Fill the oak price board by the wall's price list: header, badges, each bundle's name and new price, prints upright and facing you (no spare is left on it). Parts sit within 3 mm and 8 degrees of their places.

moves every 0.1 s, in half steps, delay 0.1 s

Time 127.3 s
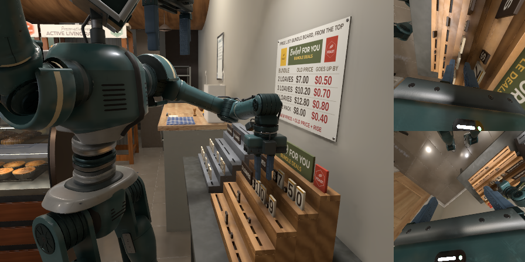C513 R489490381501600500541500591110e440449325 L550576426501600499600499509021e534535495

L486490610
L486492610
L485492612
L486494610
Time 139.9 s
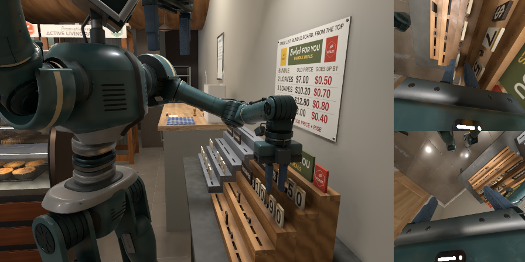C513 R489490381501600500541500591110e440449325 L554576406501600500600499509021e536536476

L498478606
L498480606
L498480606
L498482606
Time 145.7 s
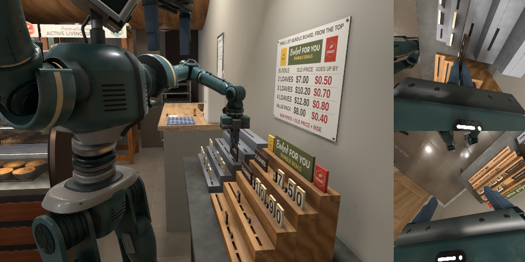C513 R489490381501600500541500591110e440450325 L539575494500600500600500509004e491496549

L479532402
L482532406497500492500
L487534411494500483500
L489534427493500480500e534546472
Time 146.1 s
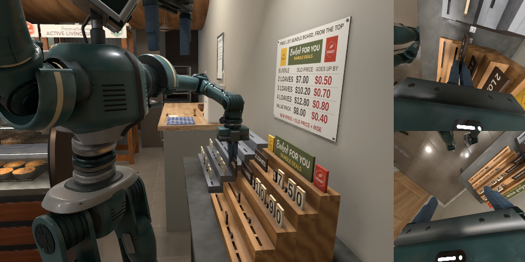C513 R490490381501600500541500591110e440450325 L535582473504600499599496509004e505511544

L494532448494502483500
L497524469495502490500
L496518483
L498510493
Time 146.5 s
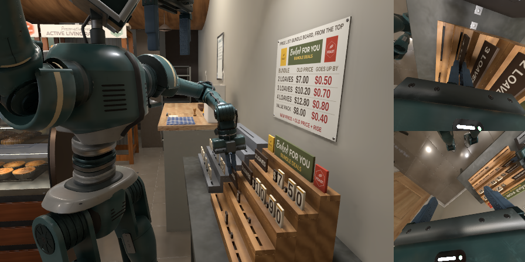C513 R489490381501600500541500591110e440450325 L534588463514599495599486509004e510520539

hold
hold
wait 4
L500502500
L500506500
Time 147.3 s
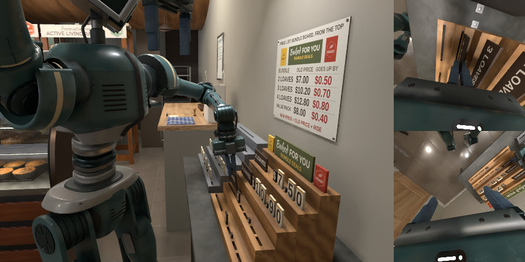C513 R489490381501600500541500591110e440450325 L534589463514599495599486509004e511521538

L500510500
L500512500
L500512500501500498500
L500512500
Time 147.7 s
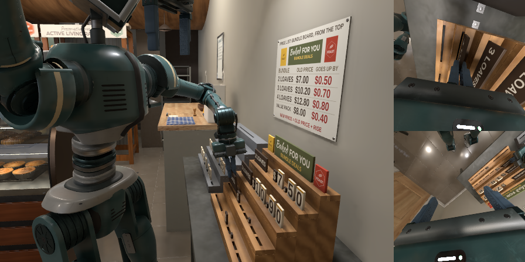C513 R489490381501600500541500591110e440450325 L534591463514599495599486509004e511522538

L500510500
L500510500
L496508500
L493506502
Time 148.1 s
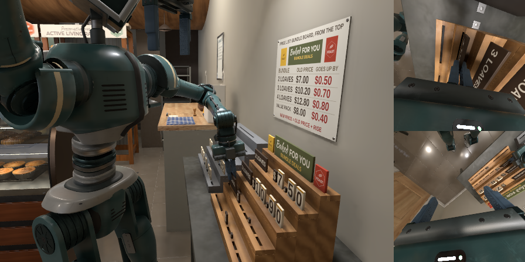C513 R489490381501600500541500591110e440450325 L534594463515599495599485509004e511523537

L491502501
L497502503500498504500
L500504506500498511500
L503508503501500513500
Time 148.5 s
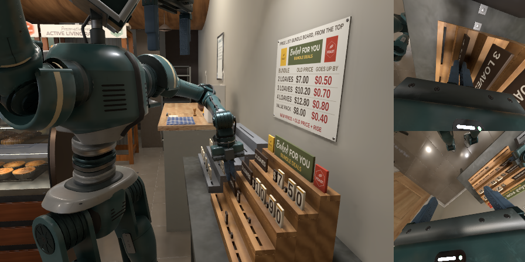C513 R489490381501600500541500591110e440450325 L533594463513599496599487509004e510523537

L503510503504500512500
L504514501504498512500
L504514501502498511500
L504516501501500509500
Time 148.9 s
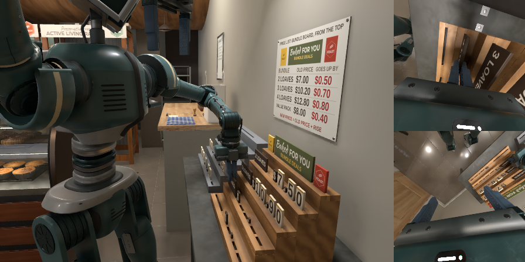C513 R489490381501600500541500591110e440450325 L534596463505600498599495509004e512524536

L502512501502500505500
L503510499503500503500
hold
L502502501
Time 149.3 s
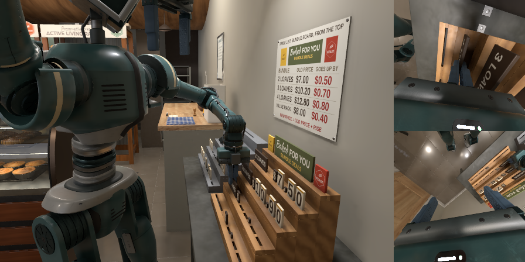C513 R489490381501600500541500591110e440450325 L534598463501600499600499509004e513527534

hold
L500500500
L500500500500500500517
hold
hold
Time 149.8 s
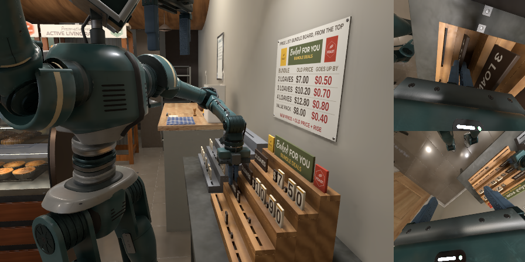C513 R489490381501600500541500591110e440450325 L534598463501600499600499509007e513527534

hold
hold
L499492502
L500482504
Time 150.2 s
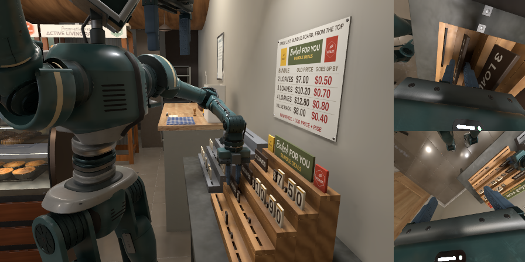C513 R489490381501600500541500591110e440450325 L534598463501600499600499509021e513527534

L500468517
L498460533
L494462560
L492472583
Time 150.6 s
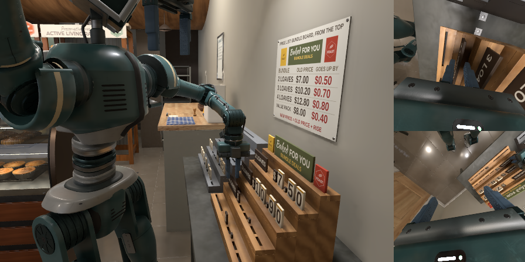C513 R489490381501600500541500591110e440450325 L534592467501600499600499509021e511522537

L490482599
L489486603
L490488605
L491492603
